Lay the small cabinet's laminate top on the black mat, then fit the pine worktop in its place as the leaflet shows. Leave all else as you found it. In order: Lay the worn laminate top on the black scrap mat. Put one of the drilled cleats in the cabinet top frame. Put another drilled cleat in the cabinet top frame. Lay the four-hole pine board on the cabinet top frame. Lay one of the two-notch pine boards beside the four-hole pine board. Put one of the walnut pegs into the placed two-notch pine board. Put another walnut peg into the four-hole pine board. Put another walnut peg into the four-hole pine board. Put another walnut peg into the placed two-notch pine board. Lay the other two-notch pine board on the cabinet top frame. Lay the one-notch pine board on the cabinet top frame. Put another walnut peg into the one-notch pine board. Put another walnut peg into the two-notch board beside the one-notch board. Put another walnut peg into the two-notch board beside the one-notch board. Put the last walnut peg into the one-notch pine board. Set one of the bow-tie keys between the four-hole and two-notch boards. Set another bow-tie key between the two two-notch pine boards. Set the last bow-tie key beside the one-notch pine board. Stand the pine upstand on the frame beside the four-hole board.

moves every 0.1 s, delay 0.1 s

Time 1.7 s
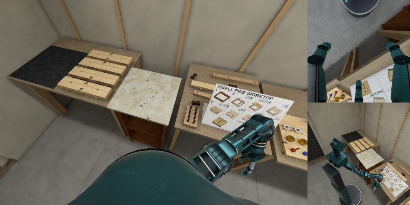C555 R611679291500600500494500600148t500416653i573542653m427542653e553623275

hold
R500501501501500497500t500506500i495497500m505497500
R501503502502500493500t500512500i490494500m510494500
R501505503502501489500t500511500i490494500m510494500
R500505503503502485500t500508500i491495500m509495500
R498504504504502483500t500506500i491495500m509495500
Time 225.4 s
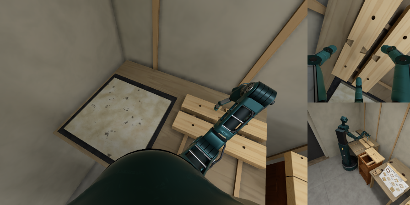C555 R596634337508599514454516413124t500430653i561535653m439535653e545625282

hold
R499512499 B500500500
R499526499
R498536499500499500500
R498537499
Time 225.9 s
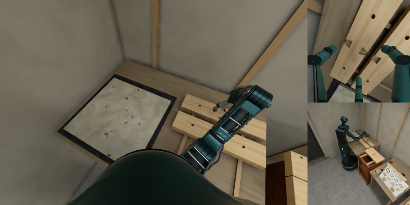C555 R595640337508599514454516413124t500430653i561535653m439535653e543627280

R498530499
R499519500500500500500
R500511500
R500506500
hold
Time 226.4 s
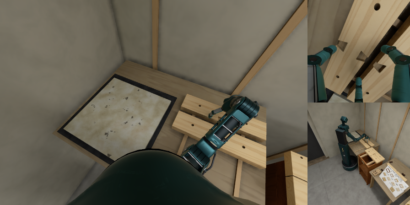C555 R595654336507599514455516412124t500430653i561535653m439535653e539632276

hold
hold
R500509500
R501519500
R500521499
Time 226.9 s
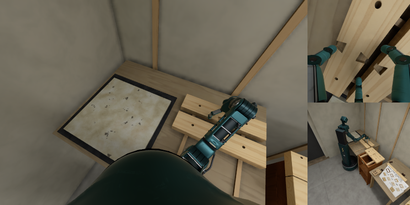C555 R595657336507599514455516412124t500430653i561535653m439535653e538633276

R500519499500499500500
R500515500
R500510500
R500505500
hold
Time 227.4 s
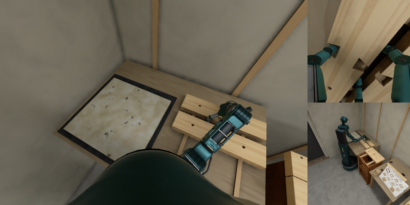C555 R595665336507599514455515412124t500430653i561535653m439535653e536635274

hold
Rt500503500i498499500m502499500
Rt500509500i493496500m507496500
Rt500512500i490494500m510494500
Ri490494500m510494500
Rt500502500i490494500m510494500
Rt500494500i490494500m510494500
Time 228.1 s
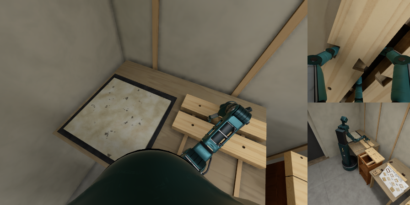C555 R595665336507599514455516412106t500437653i553531653m448530652e536635273

Ri490494500m510494500
Ri490494500m510494500
Ri490494500m510494500
Ri490494500m510494500
Ri490494500m510494500
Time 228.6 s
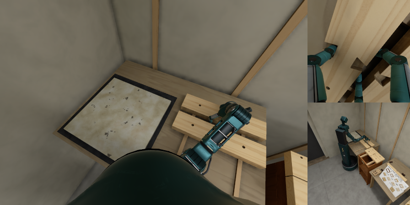C555 R595665336507599514455515412096t500430652i543525653m457525653e536635273

Rt500515501i494496499m506496499
Rt500527500i482490495m518490495
Rt500537498i470483489m530483489
Rt500539496i468481487m532481487
hold
